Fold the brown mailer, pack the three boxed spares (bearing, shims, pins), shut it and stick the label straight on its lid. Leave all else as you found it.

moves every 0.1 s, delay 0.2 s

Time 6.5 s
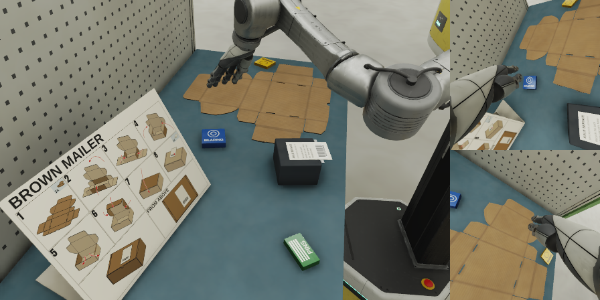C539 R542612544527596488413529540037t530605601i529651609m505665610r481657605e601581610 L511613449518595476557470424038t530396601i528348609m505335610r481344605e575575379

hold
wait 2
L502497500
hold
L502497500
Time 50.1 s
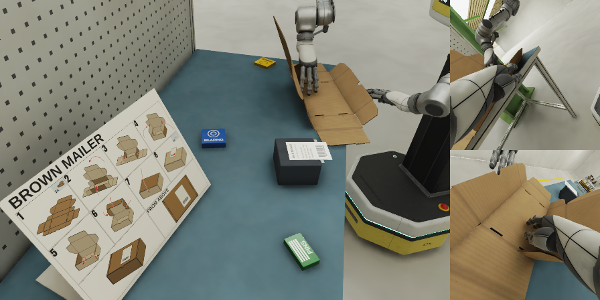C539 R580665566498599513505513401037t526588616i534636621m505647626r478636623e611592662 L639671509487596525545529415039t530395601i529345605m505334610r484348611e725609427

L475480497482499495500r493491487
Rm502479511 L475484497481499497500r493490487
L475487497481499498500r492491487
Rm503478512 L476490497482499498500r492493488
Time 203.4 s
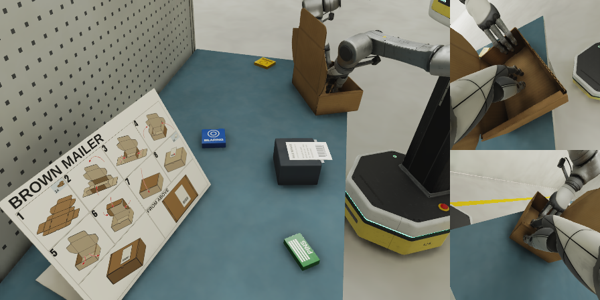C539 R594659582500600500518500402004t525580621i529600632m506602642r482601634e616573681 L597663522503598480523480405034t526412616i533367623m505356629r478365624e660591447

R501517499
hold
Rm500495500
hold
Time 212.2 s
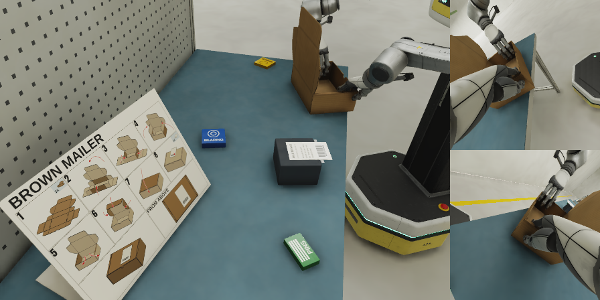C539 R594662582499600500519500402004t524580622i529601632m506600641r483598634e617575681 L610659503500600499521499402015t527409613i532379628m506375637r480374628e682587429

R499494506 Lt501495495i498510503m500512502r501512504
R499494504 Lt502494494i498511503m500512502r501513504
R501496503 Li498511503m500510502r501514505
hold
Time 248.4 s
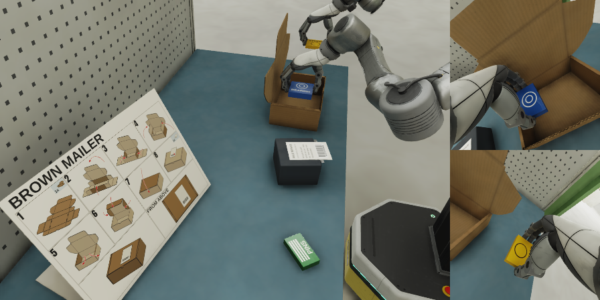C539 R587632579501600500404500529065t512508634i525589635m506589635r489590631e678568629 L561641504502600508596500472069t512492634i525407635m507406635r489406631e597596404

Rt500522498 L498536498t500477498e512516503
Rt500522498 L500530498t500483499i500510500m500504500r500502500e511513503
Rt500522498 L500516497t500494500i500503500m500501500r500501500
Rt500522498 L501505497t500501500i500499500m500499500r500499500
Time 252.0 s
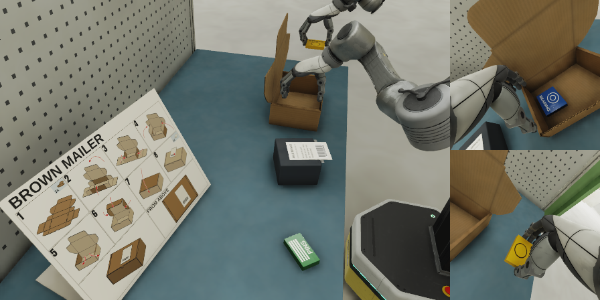C539 R587632579501600500404500529065t512508634i525589635m507589635r489589631e678568629 L561637490501600508594501466089t510502634i525396635m506396636r489396632e599592391

R494474455t499522498e466505486 L501482443499507500500t500501500i500499500m500499500r500499500
R492472449t499522498e459506481 L501487442499507499500i500499500
R490481448t499522498e456509476 L499490441499507499500t500501500i500499500m500499500r500498500
R485494449t499522498e456516471 L498492442499507500500r500499500
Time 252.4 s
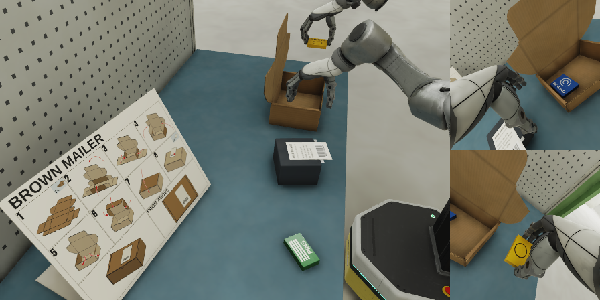C539 R585626566500600501404500528065t512508634i525589635m507589635r490589631e671569626 L561629467501600507590502457091t510503634i525395635m506395636r489395632e606578369

R480508452t499522498e458521466 L496495442499508500500t500501500i500499500m500498500r500499500
R477520456t499522498e463525463 L495498443499509500500r500499500
R477530463t499522498e471527464 L492501443500509501500t500501500i500499500m500498500r500498500
R478537469t499522498e479527467 L491504444500509501500t500501500i500499500
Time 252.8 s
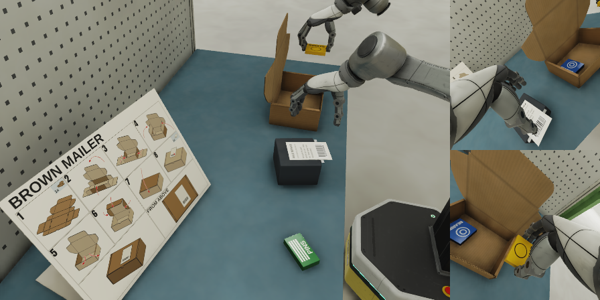C539 R578625546501600501404500528065t512508634i525589635m507589635r490589631e654574615 L560627443502600505585501447094t510504634i525394635m506394636r489393632e618560350

R482542479t499522498e488527472 L489509446499510500500t500502500i500498500m500498500
R489548490t499522498e498527479 L487512448499511500500t500501500m500499500
R495550498t499522498e506527486 L485515450499511500500t500501500i500498500m500498499r500498500
R498545502t499522498e508524489 L485516453499510501500t500501500
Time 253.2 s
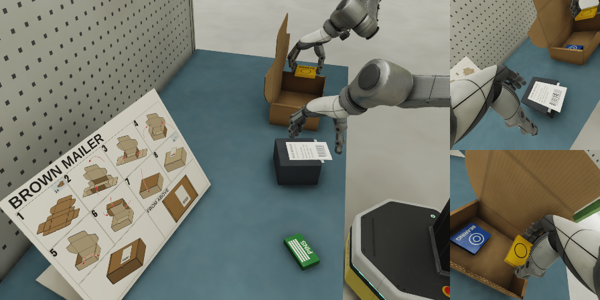C539 R570641534501600502404501528065t512508634i525589635m507589635r490589631e644584601 L556630420502600504576501435098t509506634i525392635m506392636r489392632e628544342

R500539503t499522498e508520491 L485516456498510501500t500502500i500499500m500498500r500498500
R500530503t499522498r500497499 L486515457498511501500e491503505
R501526503t499519498i499490499m500494498 L487515458498512501500e493516503
R502515502t500508500i500496500m500497500r500499500 L489515455498513500500t500501500i500499500m500499500r500498500
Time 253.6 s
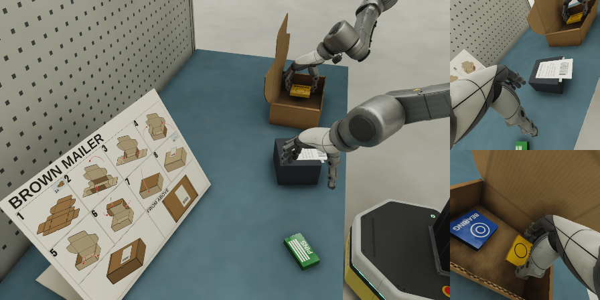C539 R568660533501600502404501528065t512508634i525589635m507589635r490589631e646593596 L550638401501600503566501425102t509508633i525390635m506390635r489390632e627536343

Rt500499500i500501500m500501500r500500501 L490513450498514500500r500499500
R502499501r500501501 L491510448499515501500t500502500i500498500m500498500r500498500
Ri500501500m500501500r500501500 L493508447499515501500
Rt500499500i500501500m500501500r500501500 L496504464499510501500
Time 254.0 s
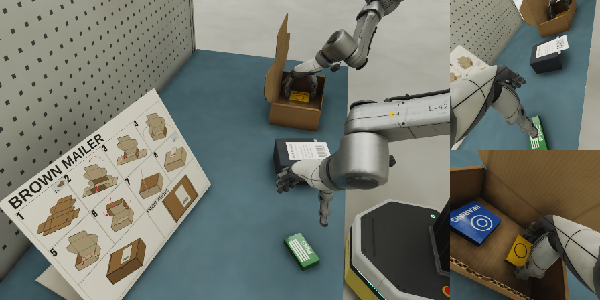C539 R568665534501600501404500528067t511506634i525590635m507590635r490590632e648596595 L544644381500600501551500414103t509509633i525389635m506389635r489388632e626542343

Rt500498500i500502500m500502500r500503500 L500500485499505500500
Rt499494500i500507500m500507500r500507500
Rt499494500i500509500m500509500r500509500 L502497502
Rt499497500r499507500
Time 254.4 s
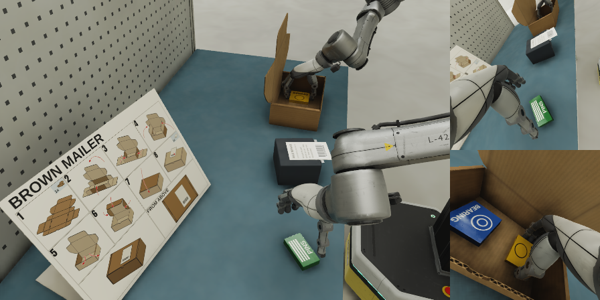C539 R568665534501600501404500528071t511505634i525592635m507592635r490592632e648596595 L543646368499600501540501408103t509510633i525388635m506388635r489387632e625550344

hold
Rt500502500
R501498501 L502498502
L502498502
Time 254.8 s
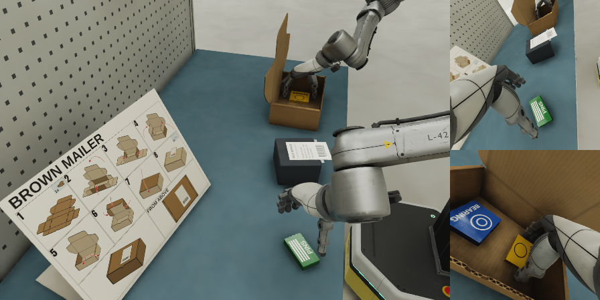C539 R568665534501600501404500528083t510501634i525600635m507600635r489601632e648596595 L543646369500600500540500408103t509510633i525388635m506388635r489387632e625550344

hold
hold
R501481500 L501514501t500499500i500501500m500501500
R501464500 L501529500t500498501i500502501r500501500e489524510
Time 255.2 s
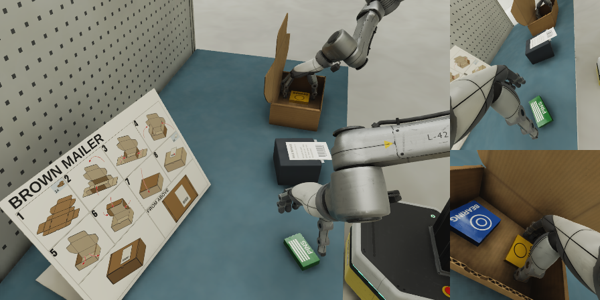C539 R568665534501600501404500528082t511502634i525600635m507600635r489601632e648596595 L543646369500600500540500408103t509510633i525388635m506388635r489387632e625550344

R502453501 L502535501t500495501r500502500e490529511
R503452501 L500528501i500503500m500501500r500501500e493527510
R504449500 L502524501t500499500i500502500r500503500e493523510
R505452500 L502519500t499497501i500503501m500502500e492520510
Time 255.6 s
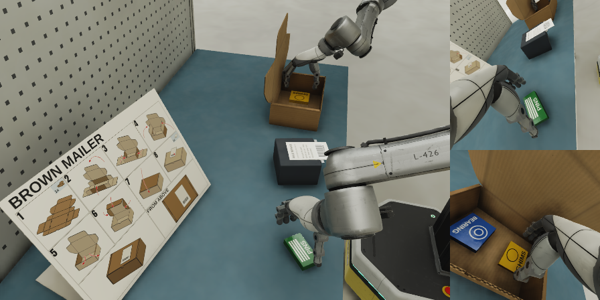C539 R568652534500600501404500528082t511502634i525600635m507600635r489601632e647592598 L543658369500600500540500408102t509508634i525389635m506388635r489389632e623556347

R504468500 L502511501t500503500i500501500m500501500r500500499e496515507
R503486501 Lt500499500i500501500m500503500r500501500e498510504
Lt499497500i500503500m500502500r500501500
Lt500500499i500499500m500501500
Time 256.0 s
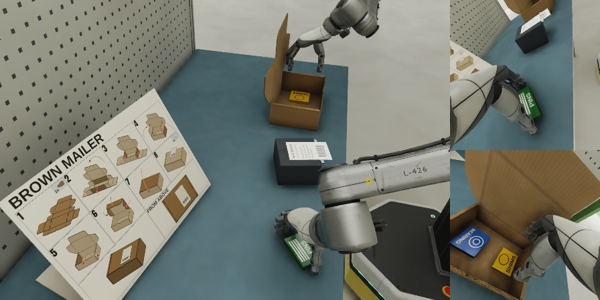C539 R569637534500600501404500528082t511502634i525600635m507600635r489601632e644584601 L543665369500600500540500408098t509506634i525393636m506390635r489390631e621563349

L501497500500499500500t500498500i500503500m500503500r500504500
Lt500497499i500503499m500505500r500504500
Lt501495500m500505500r500505500
Li500503500m500505500r500505500
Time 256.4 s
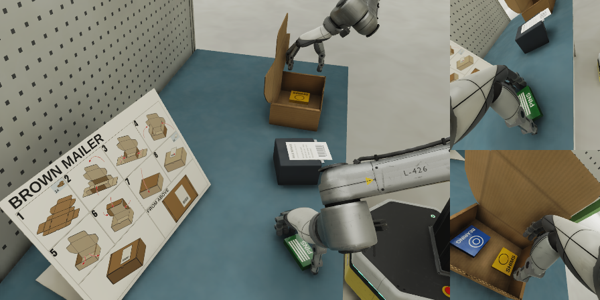C539 R570637534501600501404500528082t511502634i525600635m507600635r489601632e644583601 L543665369500600500540500409094t510504634i525395636m506393635r489393631e621563349

Lt501495500i500506500m500505500r500505500
Lt501495500m500505500r500505500
Lt501495500i500505500m500505500r500505500
Lt500500501i500505500m500505500r500505500
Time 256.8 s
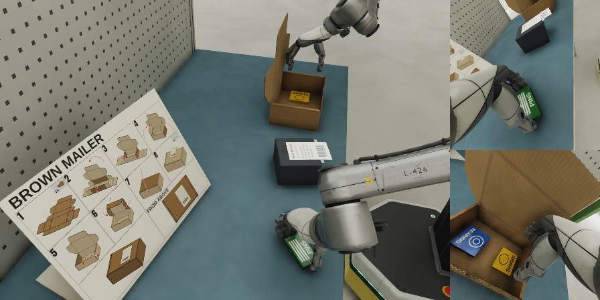C539 R570637534501600501404500528082t511502634i525600635m507600635r489601632e644583601 L543665369500600500541500409081t511498634i525401635m506400635r489399631e621563349

Lt500501500i500501500m500505500r500505500
Lt500494500i500502500m501500500r500505500
Lt501484500i500504500m501500500r500503500
Lt502476499i499510500m500502499
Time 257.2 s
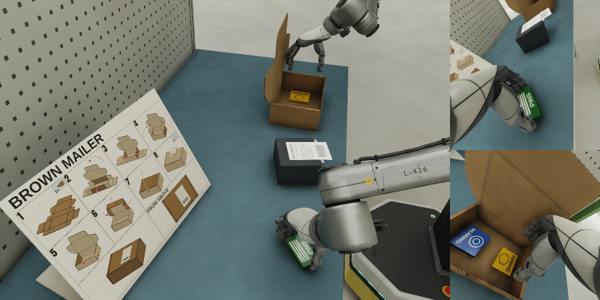C539 R570637534501600501404500528082t511502634i525600635m507600635r489601632e644583601 L543665369500600500541500409078t511499634i525404635m506404635r489405631e621563349

Lt501476499i499512500m499505499
Lt501477499i499513500m499507500
Lt501478499
Lt501478499
Lt501478499
Lt501478499
Lt501478499
Lt501478499
L501497501t501478499
Lt501478499
Lt501478499
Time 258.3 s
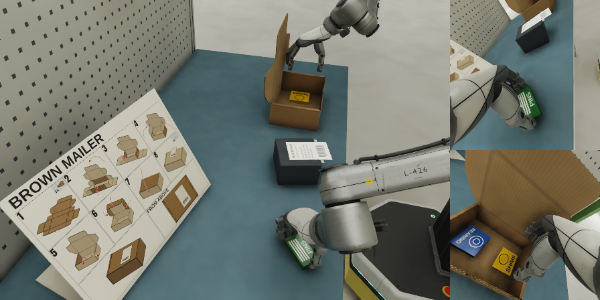C539 R570637534501600501404500528082t511502634i525600635m507600635r489601632e644583601 L543665369500600500540500409075t511495634i525404635m506404635r489404631e621563349

Lt501478499
Lt501478499
Lt501478499m500506499
R505496503500496501500t500501500i500499500m500499500r500499500 L502487502t501478499
R511491506501489503500t500506500i500497500m500498500 L502470504t501478499
R517486508502483505500t500502500i500498500r500498500 L503458510500499501500t501478499
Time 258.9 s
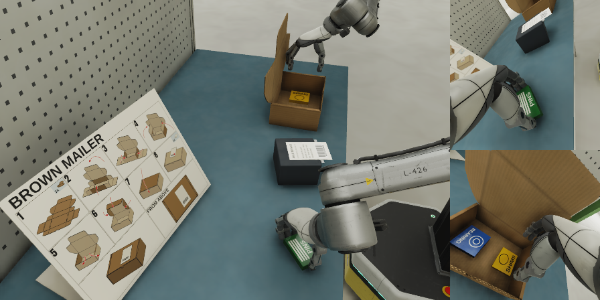C539 R570637534501600501404500528082t511502634i525600635m507600635r489601632e644583601 L543665369500600500541500409075t511495634i525404635m506404635r489404631e621563349

R519485509503481505500t500505500i500497500m500498500e518485524 L505455519500498500500t501478499
R519486509503481505500t500499500i500499500r500500499e519483524 L507459529500496500500t500478499
R517487509502481505500t500503500i500499500r500498500 L507463538500494500500t500478499
R515488509502481505500t500507500i500496500m500497500r500498500 L508468544500494500500t500478499
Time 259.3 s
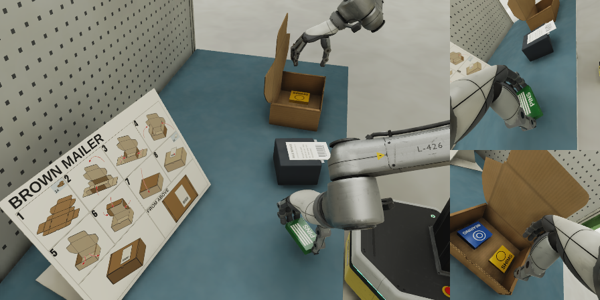C539 R574632537495600504400494508076t511505634i525598635m507599635r489599632e650579609 L543652372500600500542500409075t511495634i525404635m506404635r489404631e624552345

R515489509502481506500t499500500i500499500m500499500 L509470547501494500500t500478499e498477501
R514490509501481506500t500504500i500497500m500498500r500498500 L510473549501493500500t500478499
R513490510501481506500t500497500i499500500 L511477550500492500500t500478499
R512491510501481507500t500499500r500497500 L512480552500491500500t500478499
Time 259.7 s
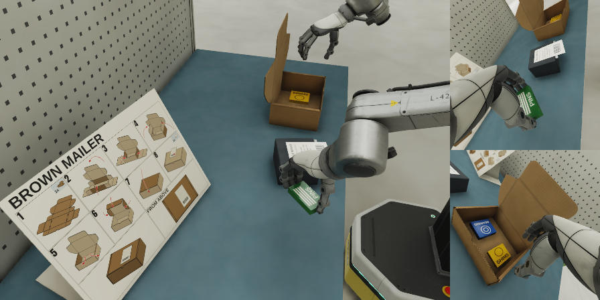C539 R580628540485599505403487480069t512510634i525595635m507596635r489597632e659572619 L546639389500600499549499413075t511495634i525404635m506404635r489404631e626540343

R511492510501481507500i500499500m500498500r500498500 L512480553501491501500t500478499
R510494510502482507500t500501500m500497500r500498500 L512480554501491501500t500478499
R508494511502482508500t500504500i500498500m500499500 L513481553501491500500t500478499
R506495511502482508500t500500499i500499500m500499500 L512481552501490500500t500478499
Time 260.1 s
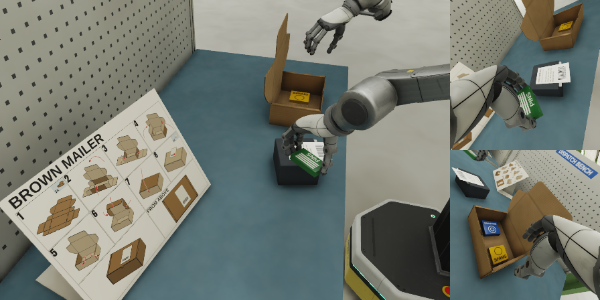C539 R584625544475597502413479455070t512508634i524594635m507595635r489595632e669566626 L549630410500600499559499420075t511495634i525404635m506404635r489404631e625535344

R505495512501482508500t500501500i500499500m500499500r500499500 L512481552501490501500t500478499
R504496512502482508500t500505500i500496500m500497500r500498500 L512482552501489501500t500478499
R502497512502482508500t500501500i500499500m500499500r500499500 L512484552501489501500t500478499
R500498511502482508500t500501500r500498500 L512487553500489500500t500478499
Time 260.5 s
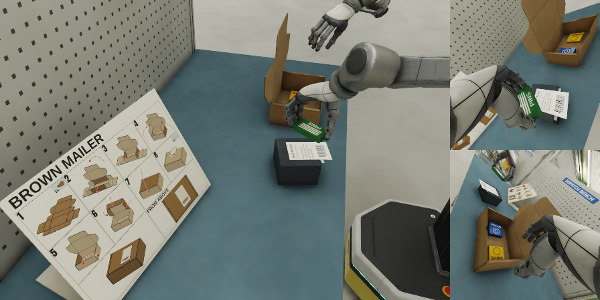C539 R586622547464593497431471434067t512509634i525593635m507593635r489594632e677561631 L554623431500600499570499428075t511495634i525404635m506404635r489404631e621542346

R499498512502482508500i500499500m500498500r500498500 L512491554500490500500t500478499e467535533
R498498512502482509500i500499500m500499500r500497500 L511495555500490500500t500478499e465536540
R497498513503483509500t500505500i500497500m500499500 L511499555500490500500t500478499e467538543
R496499512503483509500t500501500i500499500m500499500 L511503554500491500500t500478499e469539550
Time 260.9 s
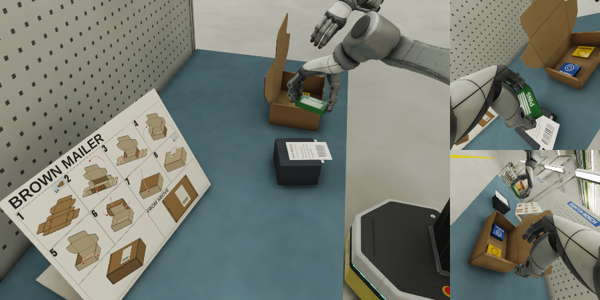C539 R586622552455589490454467418063t512512634i525591635m507592635r489591632e681556633 L558619453500600499580500440075t511495634i525404635m506404635r489404631e611555355

R494499512503483509500t500503500i500498500 L510507553500491501500t500478499e473539553
R493499512503483509500t500506500i500496500m500497500r500499500 L509510553500492501500t500478499e476536556
R492499513503483509500t500501500i500499500 L508512553500492500500t500478499e480533558
R492500513504483509500t500502500i500498500m500499500r500498500 L507514552500493500500t500478499e485530559
